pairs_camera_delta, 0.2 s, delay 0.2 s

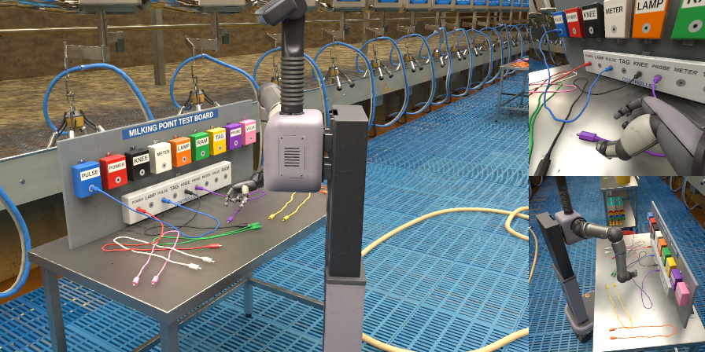R -112 106 1950, -29 85 -44, -91 -11 39, 28, tips 13 11 104, 13 68 105, 5 36 62, -8 34 55. Base. Camera 1530, 0 -95 -30

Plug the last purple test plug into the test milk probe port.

position x=-1 y=+8 z=-1 rotation rx=+0.1 ry=-1.4 rz=-0.2 grip=-1 thumb thumb_x=+0 thumb_y=+0 thumb_z=+0 index index_x=+0 index_y=+0 index_z=+0 middle middle_x=+0 middle_y=+0 middle_z=+0 ring ring_x=+0 ring_y=+0 ring_z=+0 | base forward=+0 left=+0 turn_left=+0.0
